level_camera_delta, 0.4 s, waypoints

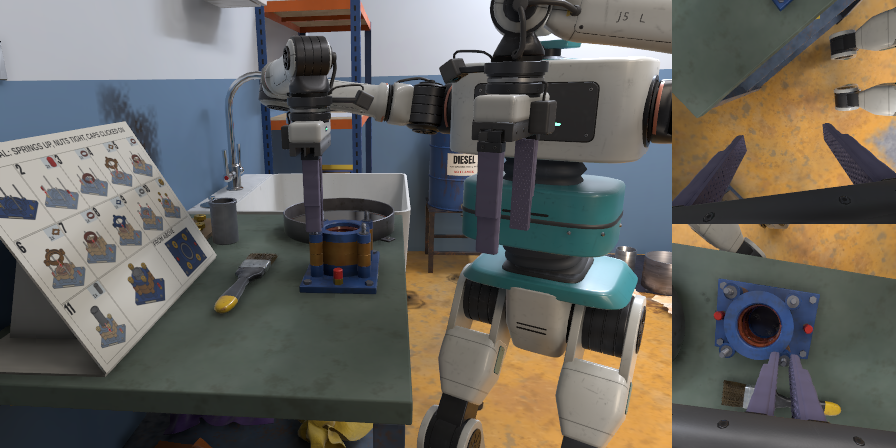R -41 226 820, 0 100 0, -11 0 -99, 15. L 206 187 619, 0 100 0, 60 0 80, 106. Base. Camera 331, -1 27 96, 100 2 0

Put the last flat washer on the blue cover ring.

R500506500500500500485 B500500500
